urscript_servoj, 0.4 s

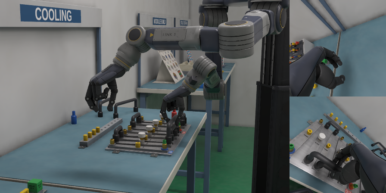R joints -88 6 29 106 -42 -105 74, 326 -12 91, 0 -1 -100, 87 -49 1, 17, tips 15 29 124, 24 62 125, 7 61 125, -10 42 58, -22 41 52. L joints 40 78 -90 81 51 -61 48, 622 187 197, 0 0 -100, -100 1 0, 26, tips 15 -26 124, 24 -67 126, 7 -68 126, -9 -40 65, -22 -38 59. Torso joints 671. Base. Camera 788 1361 440, -24 -95 -18, -97 25 0
servoj([-1.5313, 0.0989, 0.5070, 1.8540, -0.7364, -1.8380, 1.3001]) # right
rq_move(209) # right
set_thumb([0.015, 0.029, 0.124]) # right
set_index([0.024, 0.062, 0.125]) # right
set_middle([0.007, 0.061, 0.125]) # right
set_ring([-0.010, 0.042, 0.058]) # right
set_little([-0.022, 0.041, 0.052]) # right
servoj([0.6967, 1.3657, -1.5684, 1.4118, 0.8970, -1.0687, 0.8382]) # left
rq_move(185) # left
set_thumb([0.015, -0.026, 0.124]) # left
set_index([0.024, -0.067, 0.126]) # left
set_middle([0.007, -0.068, 0.126]) # left
set_ring([-0.009, -0.040, 0.065]) # left
set_little([-0.022, -0.038, 0.059]) # left
set_torso([0.671])
set_base([0.000, 0.000, 0.0000])

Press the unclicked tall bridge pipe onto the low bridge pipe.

servoj([-1.5232, 0.1376, 0.4977, 1.7263, -0.7372, -1.7641, 1.3726]) # right
rq_move(153) # right
set_thumb([0.015, 0.020, 0.125]) # right
set_index([0.024, 0.074, 0.125]) # right
set_middle([0.007, 0.073, 0.125]) # right
set_ring([-0.010, 0.041, 0.062]) # right
set_little([-0.022, 0.040, 0.056]) # right
servoj([0.6963, 1.3660, -1.5683, 1.4124, 0.8966, -1.0693, 0.8390]) # left
set_thumb([0.015, -0.027, 0.124]) # left
set_middle([0.007, -0.068, 0.125]) # left
set_little([-0.021, -0.038, 0.059]) # left
set_base([0.000, 0.000, 0.0004])
